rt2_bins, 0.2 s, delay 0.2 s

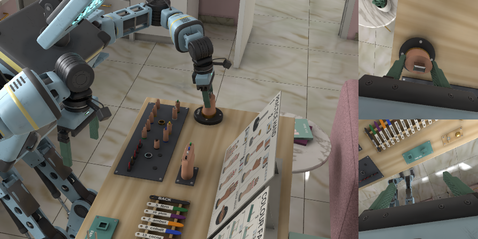R 400 -322 310, 0 0 -100, 0 -100 0, 110. L 482 391 69, 20 3 -98, 19 -98 0, 57. Base. Camera 1004 -1189 1100, -31 77 -56, 92 39 3

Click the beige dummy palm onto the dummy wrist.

0 128 128 128 128 128 128 0 128 128 128 128 128 128 82 128 128 128
